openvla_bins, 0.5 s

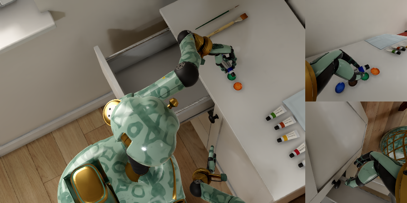R 214 183 1816, 22 -86 47, 15 50 85, 50, tips 12 8 105, 18 70 106, 3 70 105. L 262 -115 1727, 38 72 59, -88 48 -3, 8, tips 14 -24 104, 13 -51 106, 6 -37 54. Camera 2451, -6 -34 -94

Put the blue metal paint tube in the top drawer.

128 128 128 128 128 128 158 128 128 128 128 128 128 128 128 128 40 152 137 130 129 129 0 128 123 126 129 133 126 128 128 128
